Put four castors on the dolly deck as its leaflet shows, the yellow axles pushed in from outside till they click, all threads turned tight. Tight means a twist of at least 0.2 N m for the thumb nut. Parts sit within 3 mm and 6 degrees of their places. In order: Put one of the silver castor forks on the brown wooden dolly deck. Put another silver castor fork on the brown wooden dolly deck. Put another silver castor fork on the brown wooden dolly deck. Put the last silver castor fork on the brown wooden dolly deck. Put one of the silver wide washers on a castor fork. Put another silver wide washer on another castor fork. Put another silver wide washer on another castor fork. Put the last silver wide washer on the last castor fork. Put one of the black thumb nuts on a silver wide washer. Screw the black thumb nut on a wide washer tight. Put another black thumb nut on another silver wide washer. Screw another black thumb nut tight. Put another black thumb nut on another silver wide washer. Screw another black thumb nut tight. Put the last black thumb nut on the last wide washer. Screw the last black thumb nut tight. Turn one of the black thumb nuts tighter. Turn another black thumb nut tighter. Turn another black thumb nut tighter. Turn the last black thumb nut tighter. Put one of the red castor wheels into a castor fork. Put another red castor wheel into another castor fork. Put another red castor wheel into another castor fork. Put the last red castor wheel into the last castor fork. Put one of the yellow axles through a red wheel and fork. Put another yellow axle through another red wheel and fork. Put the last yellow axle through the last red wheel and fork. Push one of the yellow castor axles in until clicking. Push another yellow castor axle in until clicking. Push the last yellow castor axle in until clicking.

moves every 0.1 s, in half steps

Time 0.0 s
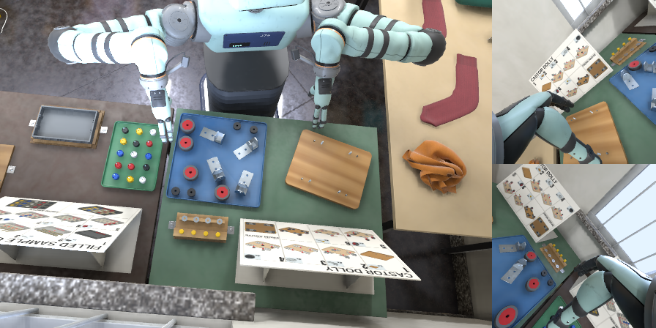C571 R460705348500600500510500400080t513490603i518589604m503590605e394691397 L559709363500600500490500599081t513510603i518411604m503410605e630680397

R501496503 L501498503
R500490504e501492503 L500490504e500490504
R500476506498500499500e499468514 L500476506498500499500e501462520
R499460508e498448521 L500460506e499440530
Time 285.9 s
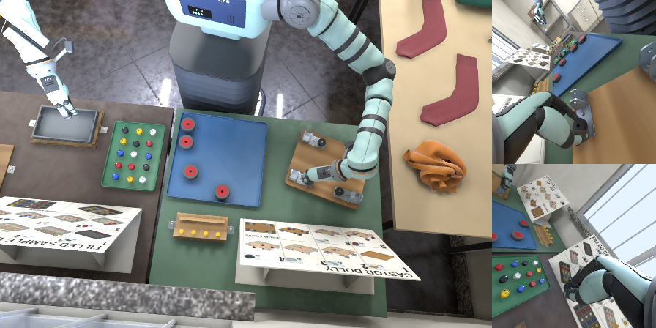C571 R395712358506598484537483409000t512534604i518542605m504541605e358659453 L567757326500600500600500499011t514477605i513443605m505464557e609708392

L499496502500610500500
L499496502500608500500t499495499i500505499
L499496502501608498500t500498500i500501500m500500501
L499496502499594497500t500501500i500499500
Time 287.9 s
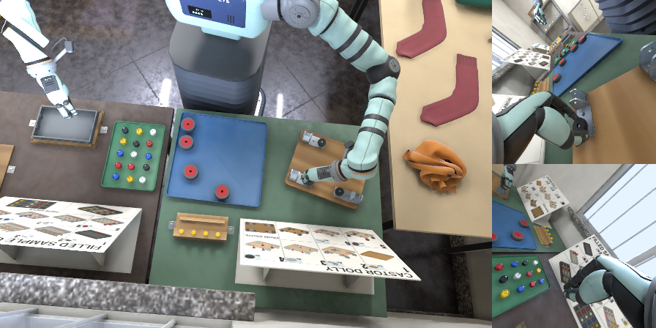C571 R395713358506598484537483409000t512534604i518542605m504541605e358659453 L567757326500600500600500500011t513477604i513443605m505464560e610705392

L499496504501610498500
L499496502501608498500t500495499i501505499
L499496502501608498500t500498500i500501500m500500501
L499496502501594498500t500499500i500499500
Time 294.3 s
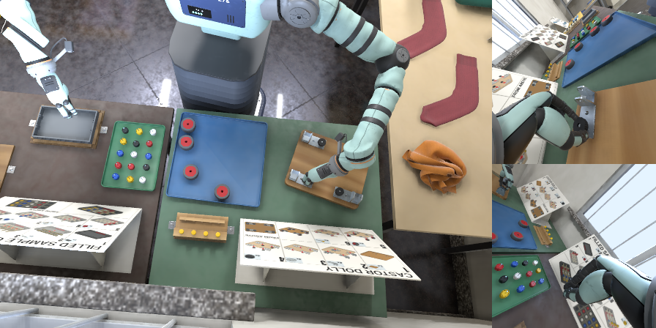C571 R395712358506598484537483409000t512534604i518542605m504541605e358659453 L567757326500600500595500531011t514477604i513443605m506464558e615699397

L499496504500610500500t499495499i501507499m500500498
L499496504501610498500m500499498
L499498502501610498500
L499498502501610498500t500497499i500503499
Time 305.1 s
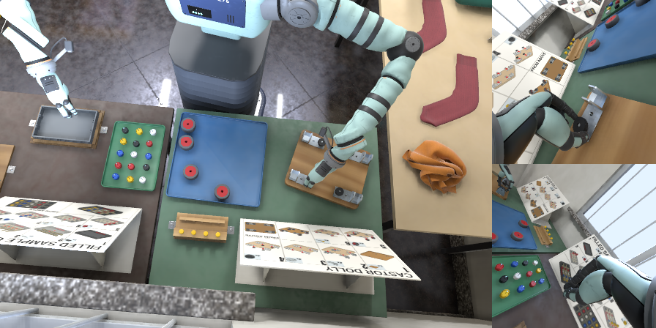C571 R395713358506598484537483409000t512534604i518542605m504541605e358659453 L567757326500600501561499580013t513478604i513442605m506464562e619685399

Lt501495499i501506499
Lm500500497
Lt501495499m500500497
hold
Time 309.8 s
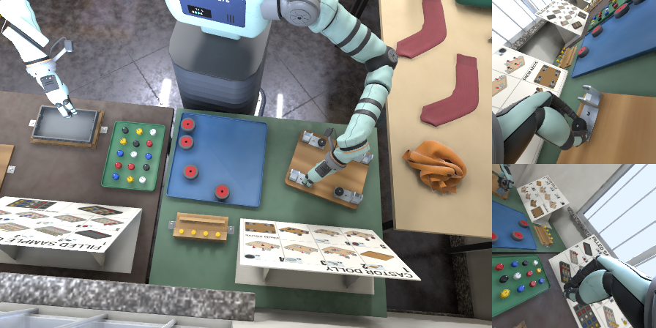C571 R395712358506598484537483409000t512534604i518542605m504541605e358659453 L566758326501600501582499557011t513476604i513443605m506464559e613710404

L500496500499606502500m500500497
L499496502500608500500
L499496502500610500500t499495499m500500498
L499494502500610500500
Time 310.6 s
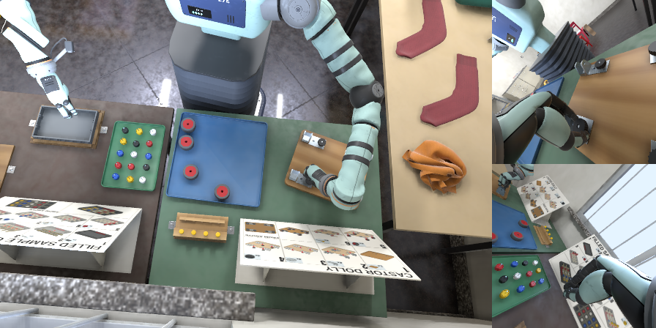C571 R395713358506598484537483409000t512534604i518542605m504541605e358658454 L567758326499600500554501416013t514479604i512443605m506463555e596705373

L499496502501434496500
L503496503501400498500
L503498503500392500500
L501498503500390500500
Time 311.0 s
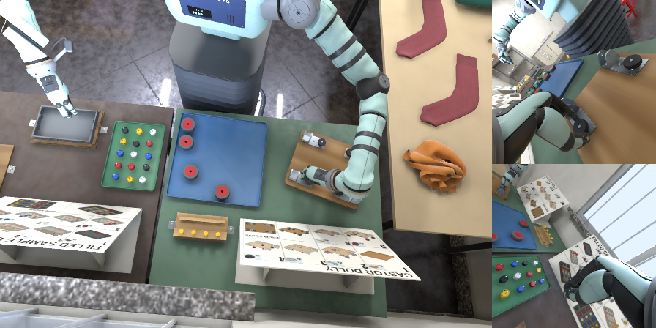C571 R395712358506598484537483409000t512534604i518542605m504541605e358658454 L566758326500600500593500464015t514480604i512442605m506463556e605707384

L501498503500390500500
L501498503500390500500
L502498501498390499500t499498500i500501500m499500506e535494574
L501498503497390501500t499499500i501500500
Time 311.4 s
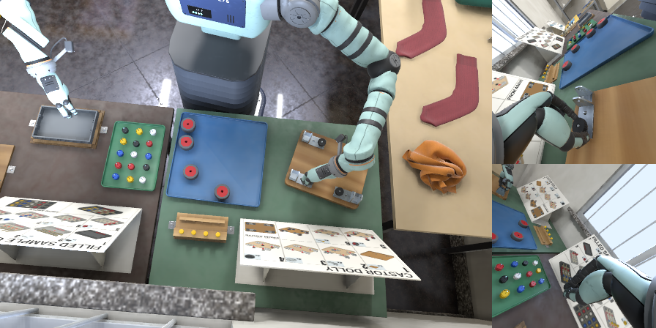C571 R395713358507598484537483409000t512534604i518542605m504541605e358659454 L567758326501600501589498546014t514479604i512442605m506464557e614706401

L499496502497406501500t500495499i501505499m500500503
L499496502497484501500t500494499i501506499m500500498e504494506
L499498502497566501500t500495499
L499496502499600502500m500500497
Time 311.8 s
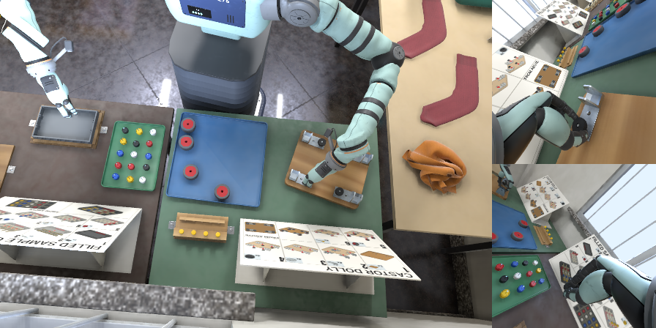C571 R395712358506598484537483409000t512534604i518542605m504541605e358659453 L567758326501600501582499558011t513477604i513442605m505464559e616704403

L499496502499608502500i501506499m500500497
L499496502499610502500t500496499
L499496502500610500500m500500498
L499496502501610498500i500505499m500499498
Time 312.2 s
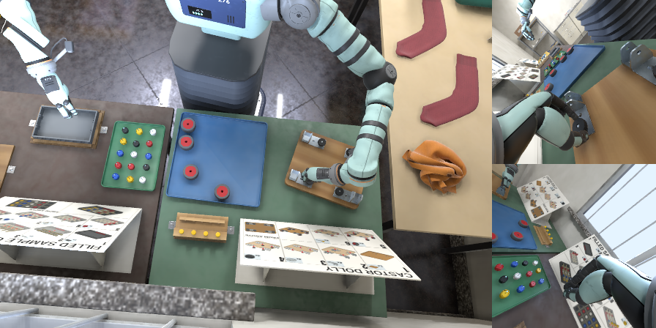C571 R395712358506598484537483409000t512534604i518542605m504541605e358659454 L567758326499600500598501479011t513477604i513443605m505464556e608706388

L499496502501610498500i500504499
L499496502501610498500t500498500i500501500m500500501
L499496502499594497500t499500500i501499500
L499496502499516497500t499501500i500498500
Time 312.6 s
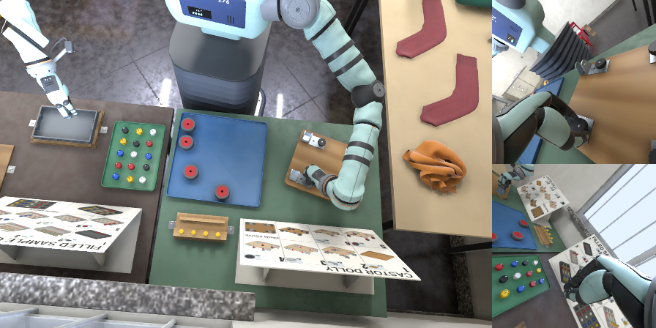C571 R395713358506598484537483409000t512534604i518542605m504541605e358658454 L566758326499600500554500416013t514479604i513443605m505463556e597704373

L499496504501434498500
L502498505501400498500i500499500e539518558
L503498503501392498500i500501500
L503498503500390500500i500501500
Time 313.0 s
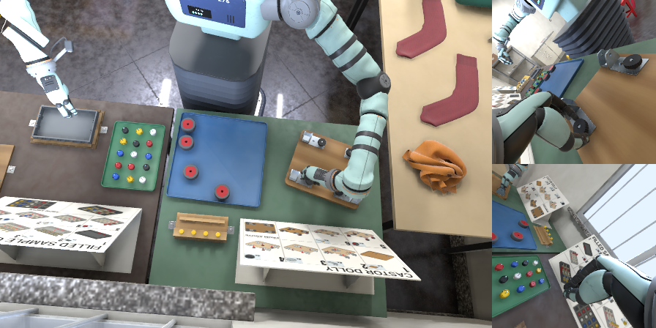C571 R395712358506598484537483409000t512534604i518542605m504541605e358658454 L566758326501600500593500464015t513480604i513442605m505463556e605706384

L501498503500390500500
L500496500500390500500
L500498500497390501500t500498500i500498500m500500506
L501498503497392501500t500499500i500501500e530482559
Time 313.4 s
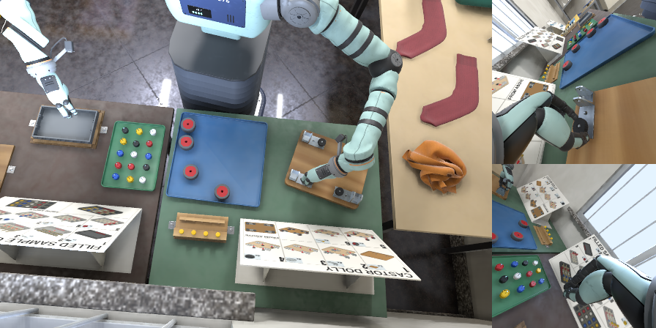C571 R395713358507598484537483409000t512534604i518542605m504541605e358659454 L566758326501600501589499546014t513479604i513442605m505464558e615704401

L500496504497400501500t500495499i500505499m500500503
L499496502497438501500t500495499i500507499m500500498
L497496501497478501500t500495499
Lm500500497
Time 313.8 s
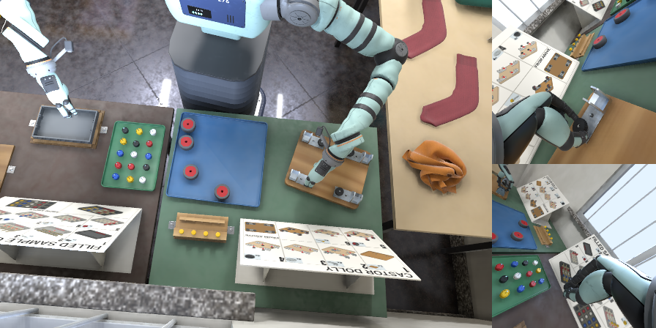C571 R395713358506598484537483409000t512534604i518542605m504541605e358659453 L566758326500600500557500582012t512478604i513443605m505464559e618701406

Lt501494499m500500497
L501496503500508500500
L501498503500546500500i501505499m500500497e495500485
L502498501500586500500
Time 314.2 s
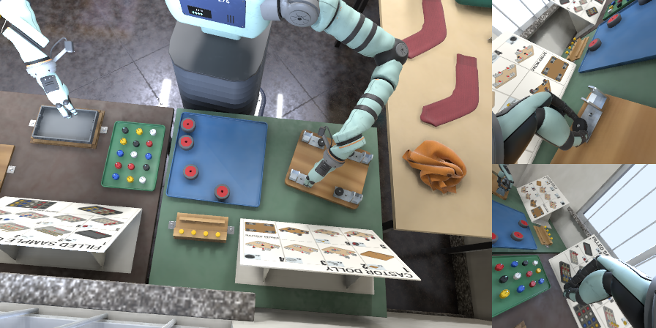C571 R395712358506598484537483409000t512534604i518542605m504541605e358659454 L566758326500600500569499572011t513477604i513443605m505464556e617701405

L500496500500604500500
L499496502499610502500
L499496502499610502500t499495499i501506499m500499499
L497496501500610500500
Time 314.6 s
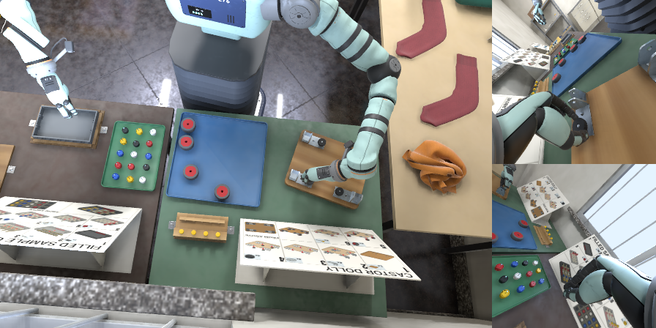C571 R395713358506598484537483409000t512534604i518542605m504541605e358659453 L567758326500600499600500499011t514477604i513443605m505464555e611705392

L497496501501610498500
L499496502501608498500t499496499i500504499
L499496502501608498500t500498500i500501500
L499496502501594498500t500500499i500499500
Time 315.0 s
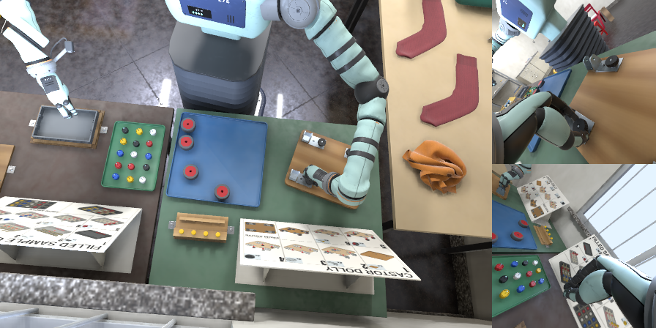C571 R395713358506598484537483409000t512534604i518542605m504541605e358658454 L567758326499600500567501426013t514478604i513444605m505463554e599704375

L499496502501518498500t500501500i500498500
L499496504501436496500t499501500i500497500
L500496504501400498500i500498500e543516560
L503498503500392500500i500499500
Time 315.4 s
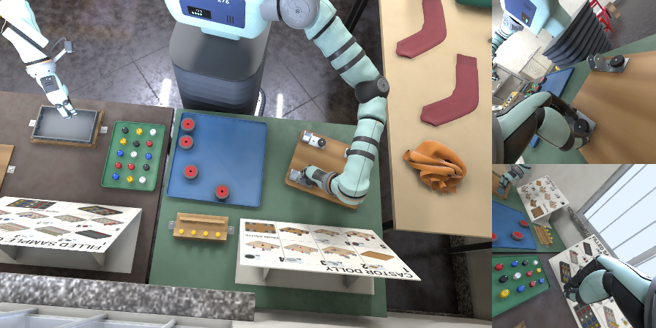C571 R395713358506598484537483409000t512534604i518542605m504541605e358658454 L566757326500600500584500446017t513481605i513441605m505463554e603705380

L503498503500390500500
L502498501500390500500
L500498500498390499500
L499498502498390499500t500497500i500502500m500501508
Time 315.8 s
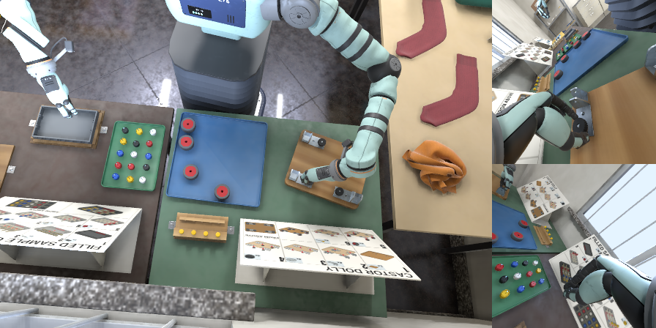C571 R395712358506598484537483409000t512534604i518542605m504541605e358659454 L567758326501600501596499526016t513480604i513441605m505463554e613704397

L501496503497390501500t500498500i500501500e530474555
L499496502497406501500t500494499i501506499m500500505
L499496504497484501500t500494499i501507499m500499498
L499498502499566502500t500494499m500500497
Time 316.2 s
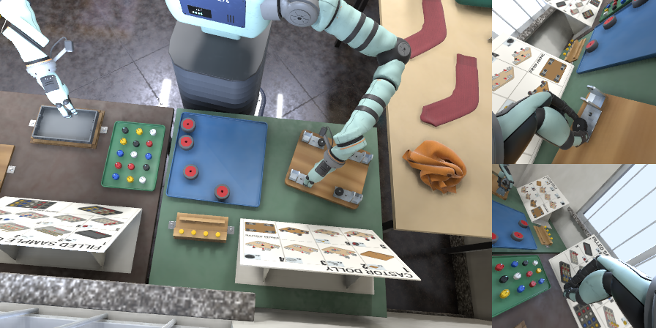C571 R395712358506598484537483409000t512534604i518542605m504541605e358659453 L567758326501600501570499571012t513477604i513442605m505463560e618698404

L500498500499602502500m500500497e473532455
L499496502499610502500t500495499i500507499m500500497
L499496502499610502500
L497496501500610500500m500500498
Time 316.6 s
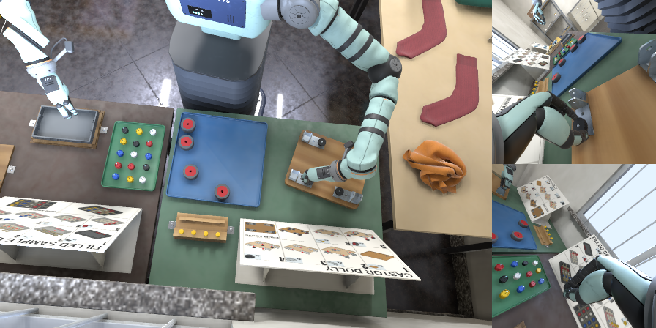C571 R395712358506598484537483409000t512534604i518542605m504541605e358659453 L567758326500600500600500499011t513477604i512443605m505463556e611704392

L497496503501610498500t500494498m500499498
L499496504501608498500t500495499i501504499
L499496502501608498500t500497500i500501500m500500501
L499496502501594498500t500499500i500498500
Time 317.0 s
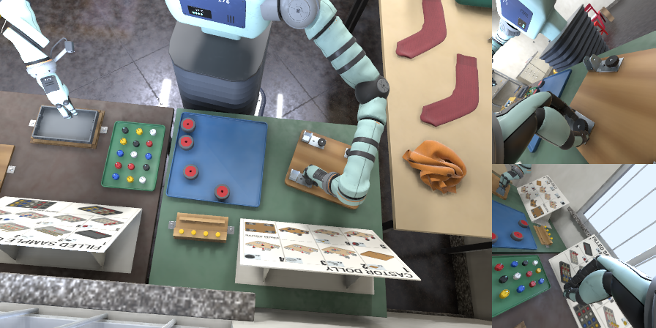C571 R395713358506599484537483409000t512534604i518542605m504541605e358658454 L566758326499600500567501426013t514478605i512444605m506463555e599704375

L499496502501518496500t499500500i500498500
L499498504501436496500t499501500i500497500
L500498504501398498500t499502500i500497500
L503498503500390500500
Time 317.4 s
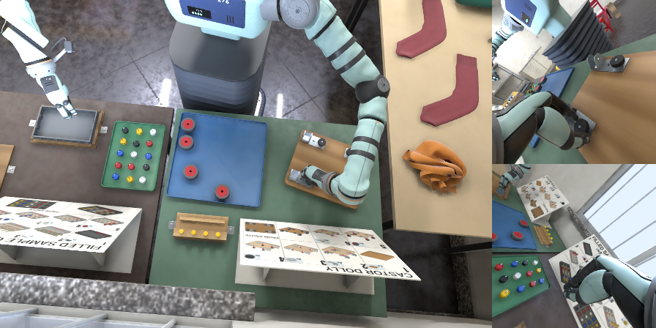C571 R395713358506598484537483409000t512534604i518542605m504541605e358658454 L566758326500600501584500446017t513481605i512441605m506463556e603704380

L503498503500390500500t501500499e551506578
L502496501500392500500m500500501
L502496501498392499500t500501500m500500503
L502498501498390499500t499497500i500503500m500500506
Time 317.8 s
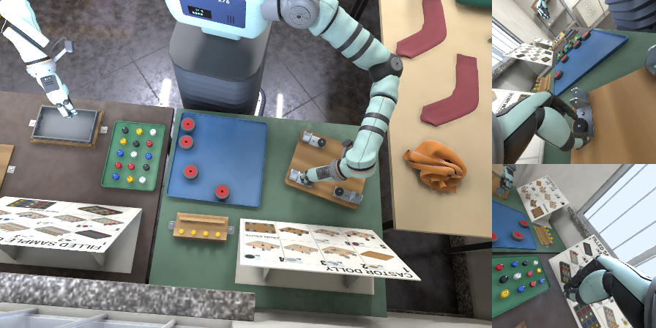C571 R395712358507598484537483409000t512534604i518542605m504541605e358659454 L567758326501600501597499526017t514481604i512440605m506463557e614702396

L501498503498392499500t499498500e530468550
L499496504497406501500i500502500
L499496504497476503500t500499500i500502500
L499498502499556502500t500495499i501506499m500500499
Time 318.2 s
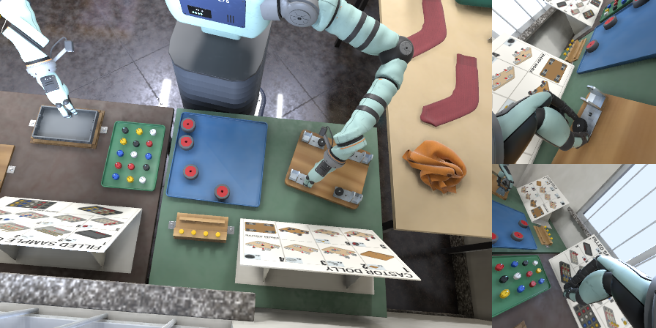C571 R395712358506598484537483409000t512534604i518542605m504541605e358659454 L567758326500600500569499573015t513479604i512441606m506463562e618696403

L500498500500596500500t500494498i501508498m500500497
L500496500499608502500t500494499i501508498
L499496502499610502500m500500497
L499496504500610500500m500500497
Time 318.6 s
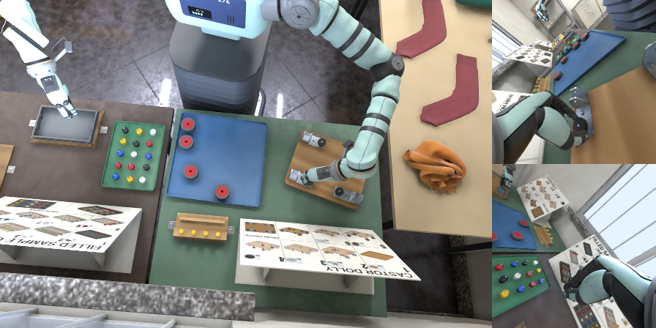C571 R395713358506598484537483409000t512534604i518542605m504541605e358659453 L567758326500600500600500504012t513477604i513443605m506463559e612702392

L499496504500610500500t500494499
L499496502501608498500t500495499i501505499m500500498
L499496502499608497500t500497500i500502500m500500501
L499496502499606497500t500499500i500499500
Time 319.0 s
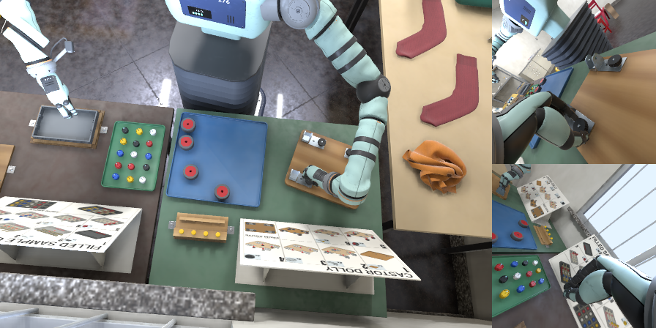C571 R395713358506599484537483409000t512534604i518542605m504541605e358658454 L566758326499600500570501428013t513478605i513443605m506463557e600703376

L499496502501572496500t500501500i500498500
L499496502501528496500t499501500i500498500
Lt499501499i500498500
Li500499500
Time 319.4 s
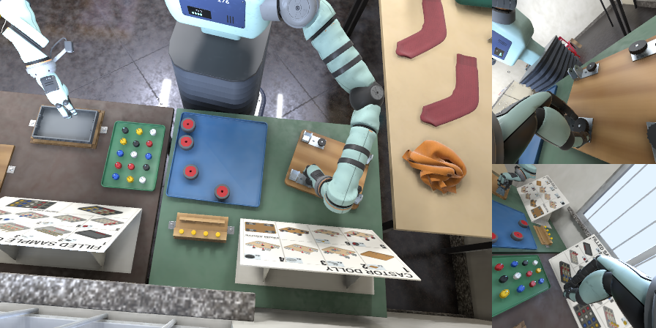C571 R395713358506598484537483409000t512534604i518542605m504541605e358658454 L566757326500600500543501410015t514480605i512441605m506463558e596702371

hold
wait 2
L501498503t500501500m500500501
Lm500500503
Li500499500
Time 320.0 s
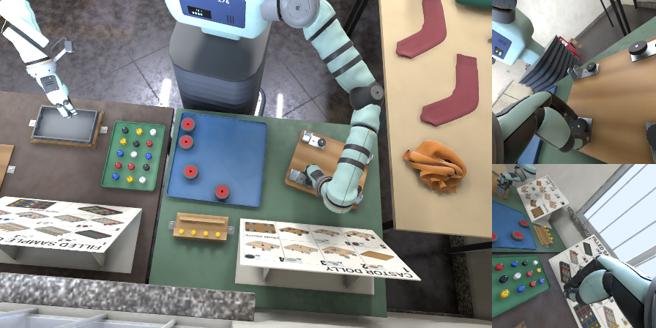C571 R395713358506598484537483409000t512534604i518542605m504541605e358658454 L566758326500600500543500410016t513481604i513441605m506463560e596702371

Lm500500503
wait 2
L502498501
L502498501500484500500
L499498502500440500500
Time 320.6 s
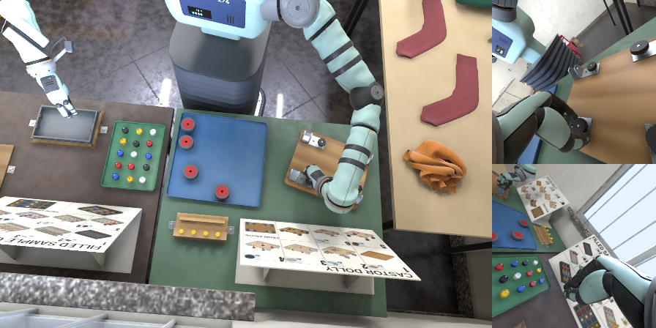C571 R395713358506598484537483409000t512534604i518542605m504541605e358658454 L567758326500600501548500412017t513481604i513440605m506463562e596702371

L501498503500406500500
L501498503498394499500
L501496503497392501500e552508574
L502496501499390502500
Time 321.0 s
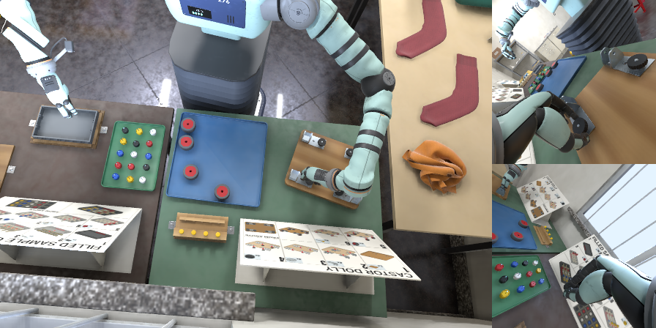C571 R395712358506598484537483409000t512534604i518542605m504541605e358658454 L567758326501600500595499470017t513481604i513440605m506463562e607703385

L502498501499390502500
L501498503497390501500
L501496503498392499500t499497500i500504500
L501496503498398499500i500505500e527460541
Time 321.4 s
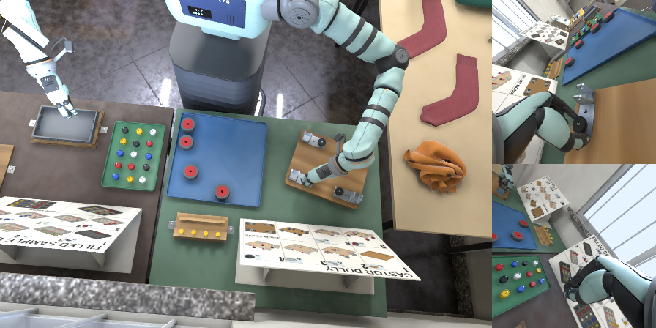C571 R395712358506598484537483409000t512534604i518542605m504541605e358659454 L567758325502600501586498551017t513481604i513440605m506463562e617697400

L497496503497418503500t500497501i500499500
L497496503499486504500t501500500i500502499
L499498502499550502500t501495499i501507498m500500499
L500498500499576502500t500494499i501509499m500500497
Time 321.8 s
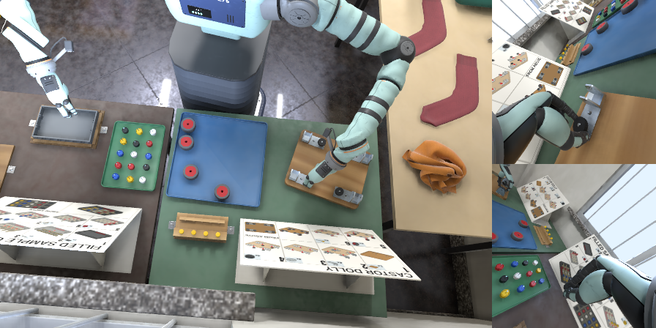C571 R395713358506598484537483409000t512534604i518542605m504541605e358659453 L567758326501600501577499564013t513478604i513442605m506463562e618695401

L500496500499580502500t500495499i501507499m500500498
L499496504499582502500t500498500i501504500
L499496504500574500500t499502500i501500500m499500502
L499496502498542499500t499504500i500497500
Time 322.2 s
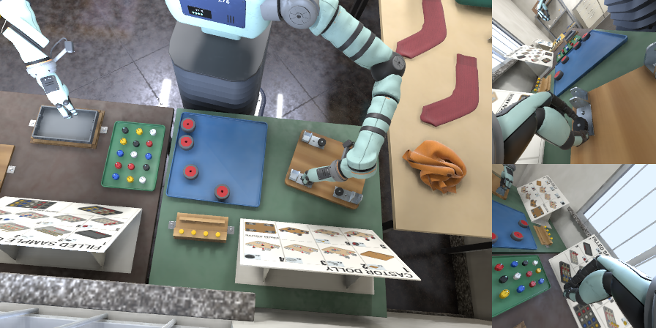C571 R395712358506598484537483409000t512534604i518542605m504541605e358659454 L567758325499600500600501509012t514478604i513442605m506463560e612701393

Lt499504500
L501498503501502498500t499503500m500500501
hold
hold
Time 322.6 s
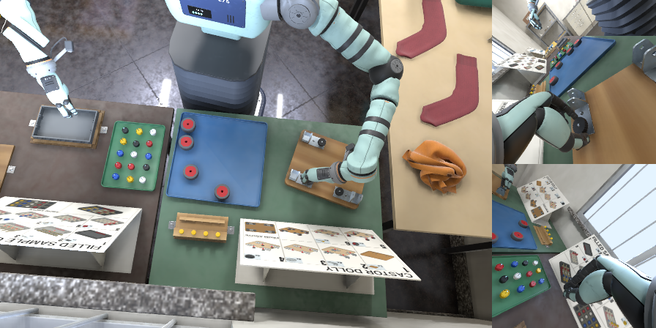C571 R395712358506598484537483409000t512534604i518542605m504541605e358658454 L567758325500600500600500503018t513482604i513440605m505463562e612701391

L499474502
L499450502
L501436503
L499428502
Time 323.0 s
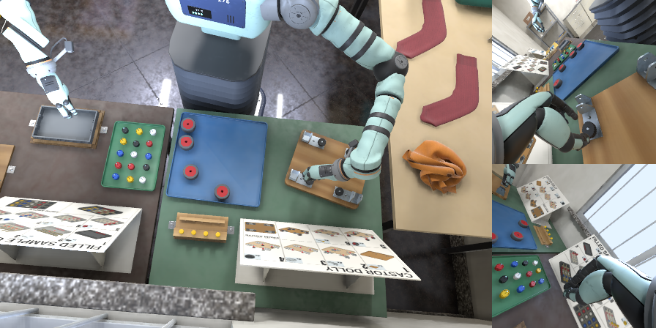C571 R395712358506598484537483409000t512534604i518542605m504541605e358658454 L567749325500600500600500503018t513482604i513440605m505463562e614696391

L499432502
L501446503
L501468503
L499488502
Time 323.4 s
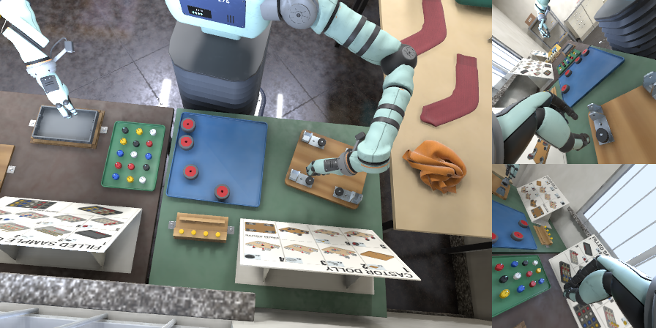C571 R395713358506598484537483409000t512534604i518542605m504541605e358659454 L567738326500600500600500503018t513482604i513440605m505463562e615689391

hold
hold
B500501500
B496509507
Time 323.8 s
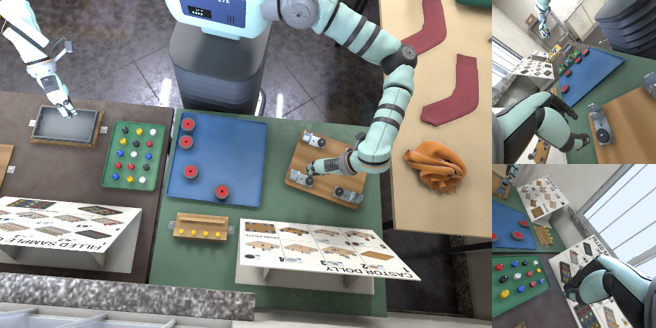C571 R395713358507598484537483409000t512534604i518542605m504541605e358659454 L567738326500600500600500503018t513482604i513440605m505463562e615689391

B489522519
B483532528
B481535530
B484530526
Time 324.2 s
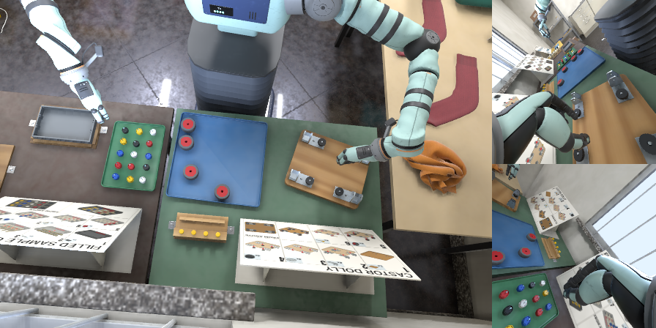C571 R420712355507598484545483412000t512534604i518542605m504541605e372658447 L594738337500600500599500512018t513482604i513440605m505463562e633689404

B491517515
hold
hold
hold
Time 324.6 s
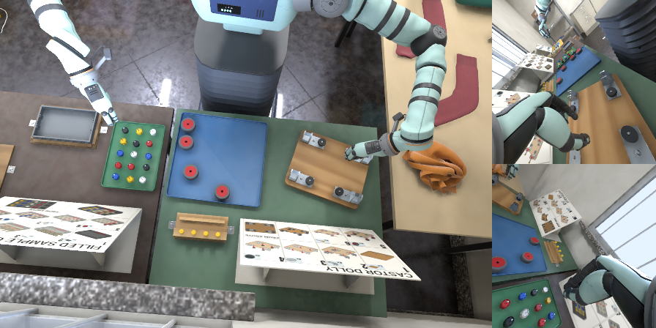C571 R422713353509598485546483413000t512534604i518542605m504541605e377659445 L596738338501600500599499513018t513482604i513440605m505463562e639689409

hold
hold
hold
hold
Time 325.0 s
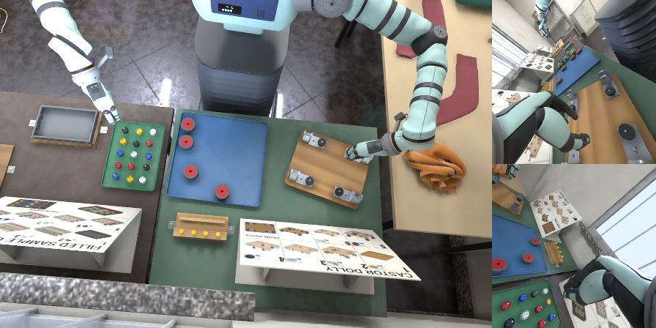C571 R424712354508598484546483413000t512534604i518542605m504541605e377658445 L598738339500600500599500513018t513482604i513440605m505463562e639689409

hold
L496496500500500500500
hold
R518498503500498500500
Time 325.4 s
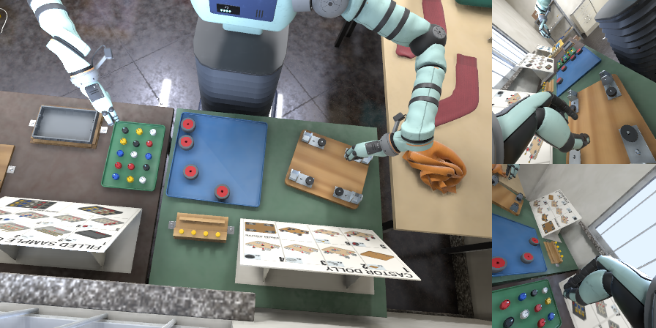C571 R423713354508598485546483413000t512534604i518542605m504541605e377659445 L597738339500600500599500513018t513482604i513440605m505463562e639689409

R544504502500494500500
R566510500498490499500
R582514498498488499500
R593516498498486499500
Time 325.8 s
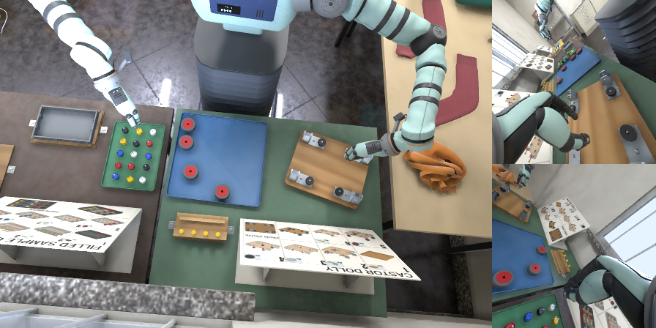C571 R439716353509598485553482417000t512534604i518542605m504541605e376667437 L597738339500600500599500513018t513482604i513440605m505463562e639689409

R600516498498484499500
R603516500499484497500
R606516499497484497500
R604516498496484499500
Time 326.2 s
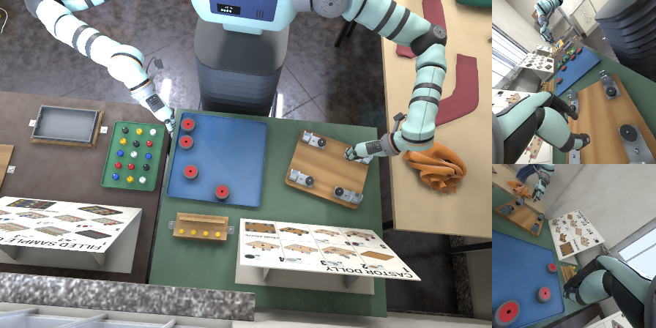C571 R463720352512598485562480424000t512534604i518542605m504541605e381681421 L597738339500600500599500513018t513482604i513440605m505463562e639689409

R603516500498484499500
R603516500499484497500
R603516500499484497500
R601518499497484497500
